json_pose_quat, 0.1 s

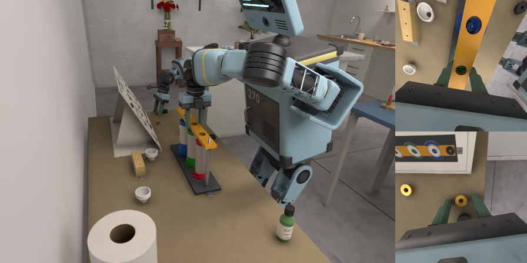R 427 -531 906, 29 7 -96, 23 -97 0, 50. L 399 41 1086, 0 0 -100, -100 -2 0, 40. Base. Camera 706 910 1513, -31 -84 -45, -94 33 4
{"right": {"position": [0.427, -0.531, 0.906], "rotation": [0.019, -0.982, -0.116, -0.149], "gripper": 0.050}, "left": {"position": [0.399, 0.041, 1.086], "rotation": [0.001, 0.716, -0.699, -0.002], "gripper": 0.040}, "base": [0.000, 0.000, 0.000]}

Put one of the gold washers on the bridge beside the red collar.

{"right": {"position": [0.427, -0.531, 0.907]}, "left": {"position": [0.398, 0.041, 1.076], "rotation": [0.000, 0.716, -0.699, -0.002], "gripper": 0.028}}
